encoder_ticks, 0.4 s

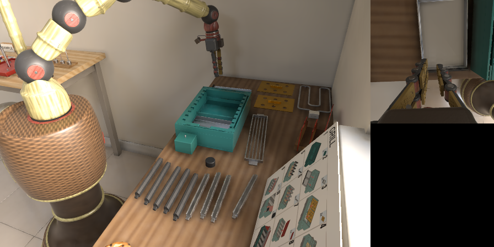R joints -8 48 12 58 -7 57 54, 819 78 898, 9 -9 -99, -68 -73 1, 18. Torso joints 178. Base. Camera 240 -1095 1458, 26 79 -55, 93 -35 -6
1961,2590,2185,2713,1967,2698,2663,18,178,0,0,2048

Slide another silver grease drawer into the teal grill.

1949,2669,2170,2641,1967,2699,2673,18,178,0,0,2048
